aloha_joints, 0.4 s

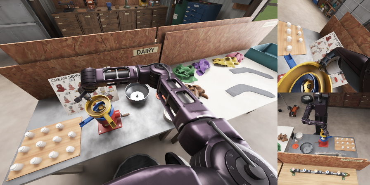R joints 83 11 -86 97 57 -67 48, 489 139 274, -1 0 -100, 74 67 -1, 0, tips 13 34 104, 19 44 105, 5 43 105, -8 36 47, -19 35 43. Torso joints 696. Base. Head -18 50. Camera 125 -25 683, 61 -20 -77, -31 -95 0
[1.442, 0.189, -1.494, 1.688, 0.996, -1.178, 0.831, 0.00, 0.013, 0.034, 0.104, 0.019, 0.044, 0.105, 0.005, 0.043, 0.105, -0.008, 0.036, 0.047, -0.019, 0.035, 0.043, 0.696, 0.000, 0.000, 0.000, -0.313, 0.873]

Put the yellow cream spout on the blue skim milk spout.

[1.428, 0.157, -1.491, 1.564, 0.974, -1.166, 0.832, 0.00, 0.017, 0.071, 0.079, 0.016, 0.027, 0.096, 0.003, 0.025, 0.093, -0.008, 0.036, 0.047, -0.018, 0.035, 0.043, 0.696, 0.000, 0.000, 0.000, -0.313, 0.873]
